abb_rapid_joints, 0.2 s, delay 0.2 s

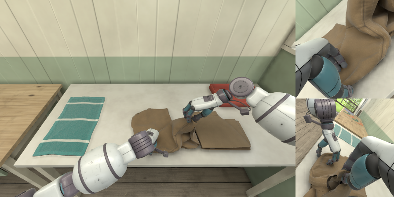R joints 47 57 -38 107 103 -67 -56, 579 -220 196, 2 21 -98, 9 97 21, 0, tips 17 53 151, 26 69 154, 6 71 155. L joints 37 28 -58 118 7 -80 50, 529 -24 23, 1 0 -100, -97 24 -1, 50, tips 21 -24 153, 30 -95 154, 6 -94 154. Torso joints 543. Base. Head 0 42. Camera 145 0 729, 74 0 -67, 0 -100 0
T_ROB_R: MoveAbsJ [46.9,57.4,-38.2,106.7,103.4,-66.9,-55.5], vmax, fine, tool0;
T_ROB_R: g_MoveTo 0.0;
T_ROB_R: Set_thumb [17.1,52.9,151.0];
T_ROB_R: Set_index [25.7,69.4,154.5];
T_ROB_R: Set_middle [5.8,71.0,155.5];
T_ROB_L: MoveAbsJ [36.5,28.1,-57.9,117.9,7.2,-80.1,50.1], vmax, fine, tool0;
T_ROB_L: g_MoveTo 49.9;
T_ROB_L: Set_thumb [21.3,-24.2,153.3];
T_ROB_L: Set_index [29.6,-95.3,154.4];
T_ROB_L: Set_middle [5.9,-93.7,154.2];
Set_torso [543.0];
Set_base [0.0,0.0,0.0];
Set_head [-0.1,41.9];

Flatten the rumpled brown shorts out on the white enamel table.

T_ROB_R: MoveAbsJ [47.0,57.4,-38.2,106.8,103.4,-67.0,-55.5], vmax, fine, tool0;
T_ROB_R: Set_thumb [25.8,83.1,136.8];
T_ROB_R: Set_index [29.0,45.7,144.3];
T_ROB_R: Set_middle [6.3,58.6,149.1];
T_ROB_L: MoveAbsJ [36.5,28.1,-57.9,117.7,7.5,-80.3,49.9], vmax, fine, tool0;
T_ROB_L: g_MoveTo 22.3;
T_ROB_L: Set_thumb [22.7,-43.1,149.9];
T_ROB_L: Set_index [29.6,-82.3,152.9];
T_ROB_L: Set_middle [5.9,-86.5,153.2];
